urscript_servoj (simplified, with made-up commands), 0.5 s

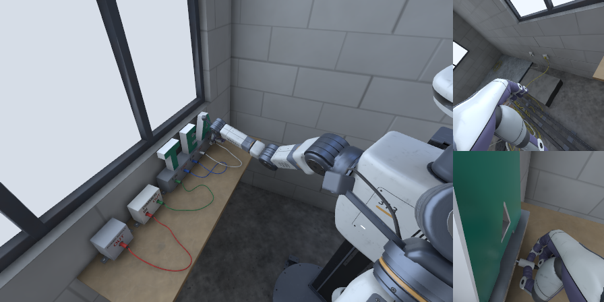R joints -22 43 78 61 4 -76 94, 25 -891 832, 29 -31 -91, -92 -36 -17, 1, tips 17 35 106, 19 56 108, 6 46 62, -10 44 56, -22 42 51. L joints 119 19 -80 108 86 -100 88, 452 -13 1243, 0 0 -100, -100 0 0, 96, tips 15 12 123, 21 -106 124, 4 -106 125, -13 -107 122, -28 -104 102. Torso joints 714. Base. Camera 568 -50 1593, -47 -61 -64, -79 61 0
right: servoj([-0.3759, 0.7418, 1.3597, 1.0702, 0.0641, -1.3229, 1.6440])
right: rq_move(252)
right: set_thumb([0.017, 0.035, 0.106])
right: set_index([0.019, 0.056, 0.108])
right: set_middle([0.006, 0.046, 0.062])
right: set_ring([-0.010, 0.044, 0.056])
right: set_little([-0.022, 0.042, 0.051])
left: servoj([2.0840, 0.3307, -1.3908, 1.8862, 1.4930, -1.7389, 1.5393])
left: rq_move(0)
left: set_thumb([0.015, 0.012, 0.123])
left: set_index([0.021, -0.106, 0.124])
left: set_middle([0.004, -0.106, 0.125])
left: set_ring([-0.013, -0.107, 0.122])
left: set_little([-0.028, -0.104, 0.102])
set_torso([0.714])
set_base([0.000, 0.000, 0.0000])

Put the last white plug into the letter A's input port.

right: servoj([-0.3501, 0.8012, 1.3330, 0.9777, 0.0495, -1.3251, 1.6583])
right: rq_move(255)
right: set_thumb([0.023, 0.062, 0.086])
right: set_index([0.025, 0.033, 0.089])
right: set_middle([0.006, 0.045, 0.062])
right: set_ring([-0.011, 0.043, 0.056])
right: set_little([-0.022, 0.042, 0.050])
left: servoj([2.0847, 0.3234, -1.3922, 1.8806, 1.4924, -1.7396, 1.5400])
set_base([0.000, 0.000, -0.0004])
